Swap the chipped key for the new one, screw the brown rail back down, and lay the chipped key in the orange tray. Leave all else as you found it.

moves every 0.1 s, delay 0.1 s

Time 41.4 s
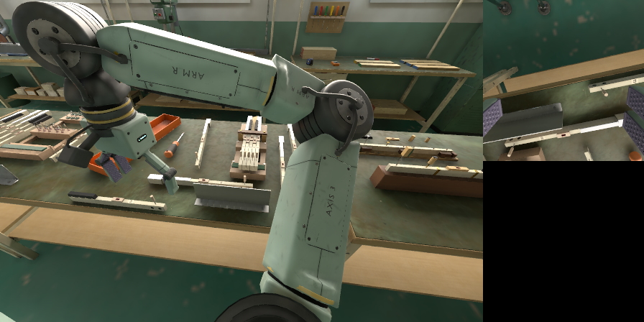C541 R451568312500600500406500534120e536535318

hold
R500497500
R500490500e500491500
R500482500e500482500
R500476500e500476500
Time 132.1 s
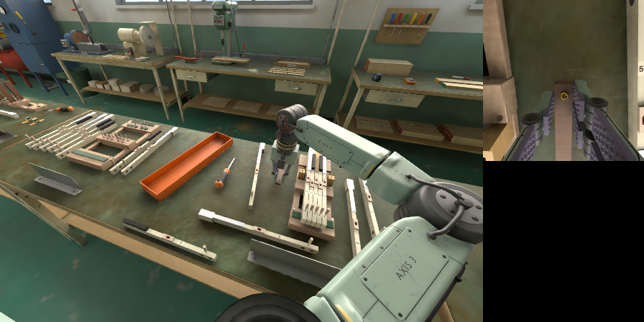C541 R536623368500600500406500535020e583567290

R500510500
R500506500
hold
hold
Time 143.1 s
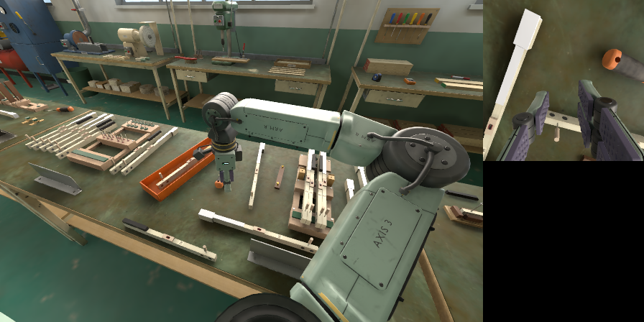C541 R490606344500600502493498600032e570547300

R539498447498523500500e537514448
R531507459499519500500
R521515471499515500500
R509513486498509500500
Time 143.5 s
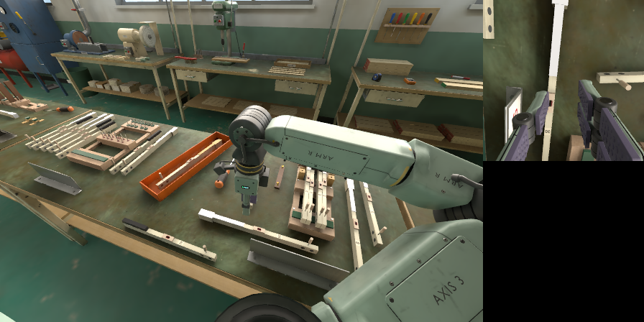C541 R505605324500600501524499597032e584550279

R503505496
hold
hold
R499522499
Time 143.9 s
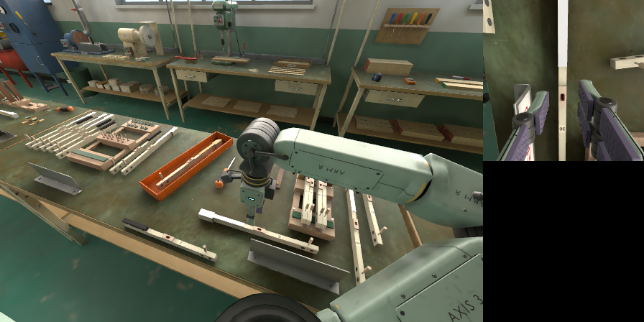C541 R508608320500600500532500595032e586551275

R499542498
R499541499
R500525500501500500500
R500511499
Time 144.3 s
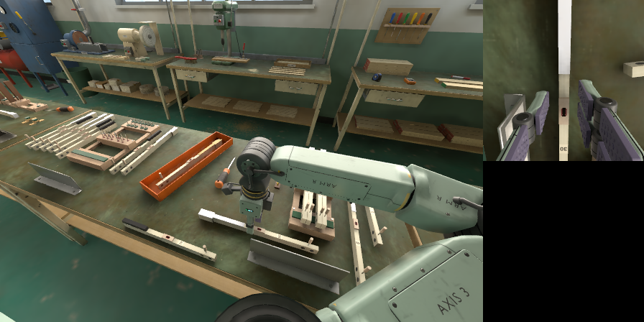C541 R508621320500600499532501595032e587556277

R500503499
hold
R500500501500500500468
hold
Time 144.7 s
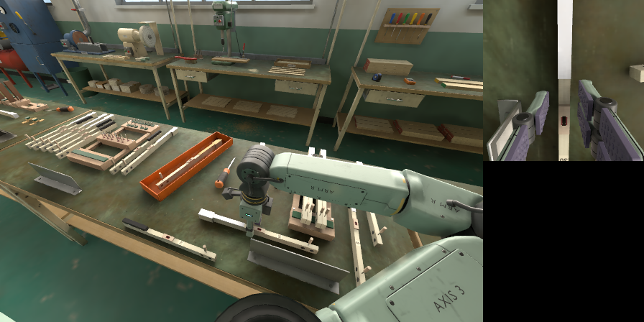C541 R508624319500600500532500595032e587557277

R500500500
hold
hold
hold
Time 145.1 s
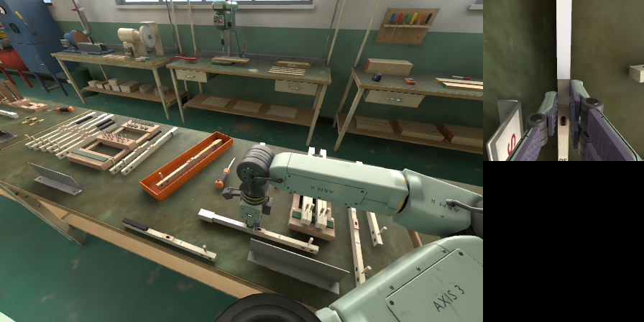C541 R508624320500600500532500595012e587557277

hold
hold
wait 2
R500486500
R500471500
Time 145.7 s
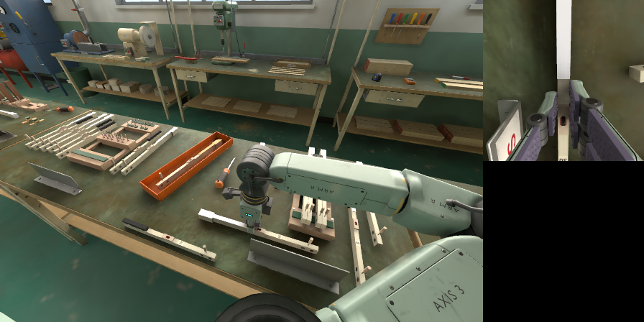C541 R508624320500600500532500595012e587557277

R501458501
R503453502500501500500
R511456508499507500500
R520466515499515500500
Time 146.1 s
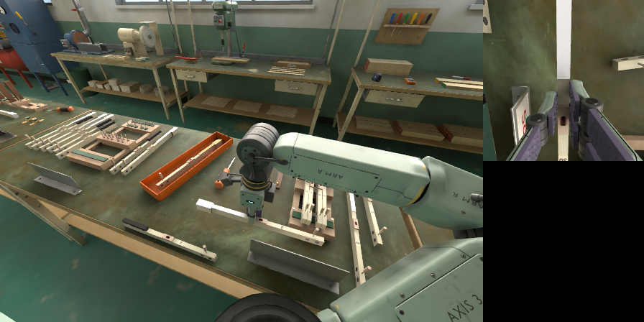C541 R508608320500600501533499595012e586551274

R533478525499525500500
R543488532500532499500
R549494536500536499500
R552496538501538499500
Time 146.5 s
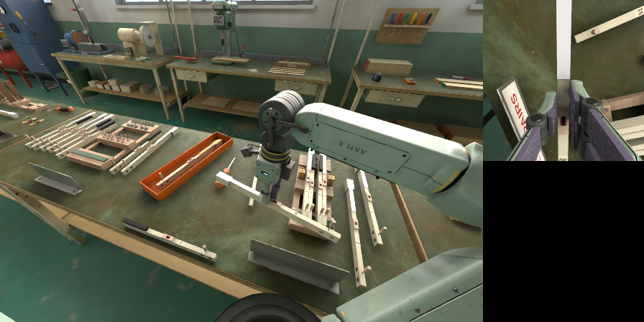C541 R520598329499600499561501579012e586546268

R553496539501538499500
R553495539501538499500e500503505
R552496539500538499500e501511513
R552497539500538499500e498506516
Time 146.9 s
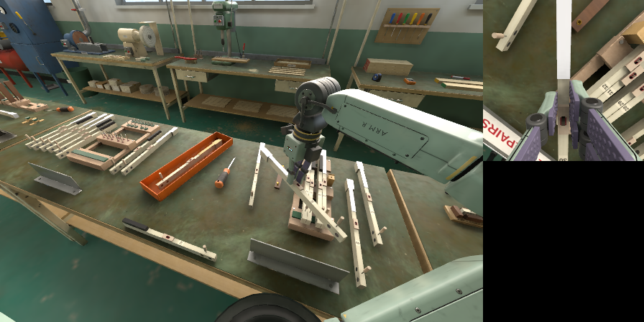C541 R542596345499600500593501537012e586544267

R552497539500538499500e494499517
R549497537501537498500e493497518
R537503528501528498500e495501515
R525508519501518499500e497503511
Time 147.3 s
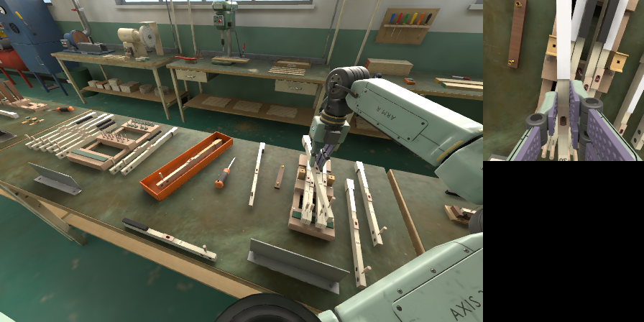C541 R563594360499600499599501483012e584546274

R512508509500509499500
hold
R500500501
R500500500
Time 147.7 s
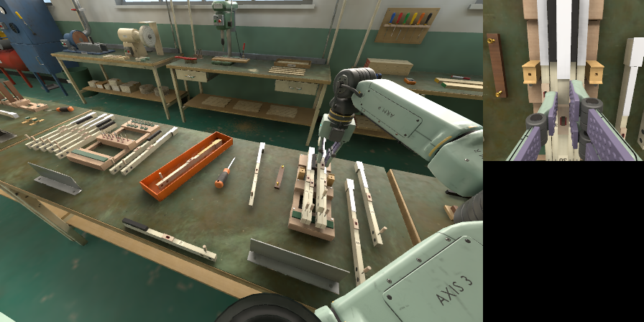C541 R570597365500600499594500466012e583546277

R500502500
R499510500
R499519500
R500523500
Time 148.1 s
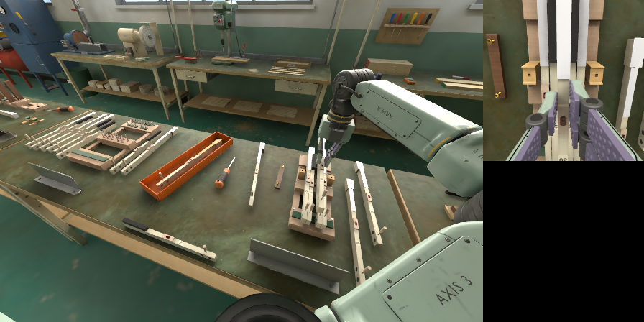C541 R570598366500600500594500467012e584547277

R500519500
R500510500
hold
R500500500
